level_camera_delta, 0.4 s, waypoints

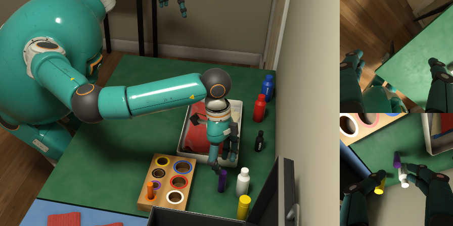R 137 735 732, 15 99 -9, 53 0 85, 41, tips 0 -29 145, 12 28 146, -12 28 147. L 13 644 1500, 8 100 -2, 54 -6 -84, 126, tips 0 75 145, 12 -74 146, -12 -74 146. Base. Camera 847, 0 62 79, 100 0 0

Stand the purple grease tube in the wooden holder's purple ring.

R499541499t500500500i500500500m500500500 L500500500t500501501i500500500m500500500
